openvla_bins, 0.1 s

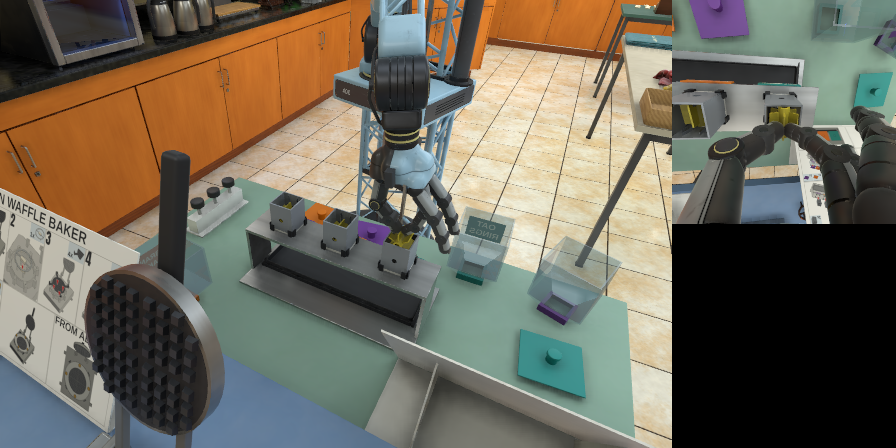R 131 2 793, 10 81 57, 88 20 -44, 0, tips 0 -12 175, 30 95 176, 0 9 177, -30 94 176. Camera 732, 2 -79 -61

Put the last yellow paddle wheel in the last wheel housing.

128 129 130 128 128 128 0 128 128 128 128 128 128 128 128 128 128 128 128
